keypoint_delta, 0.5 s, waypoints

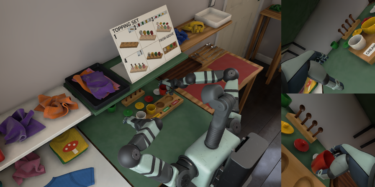R 147 1085 1193, -20 96 21, -64 -29 71, 57, tips 13 5 104, 17 75 105, 3 75 105, -11 70 102. L -57 1041 830, -17 97 18, 65 25 -72, 81, tips 12 8 104, 18 -86 105, 3 -87 105, -10 -87 103. Base. Camera 1165, -1 69 73, 100 1 0

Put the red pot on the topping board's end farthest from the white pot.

R531501466496496504514508485t501521498i500488500m500494500r500498500 L500500499t500501501i500499500m500500500r500499500 B500500500
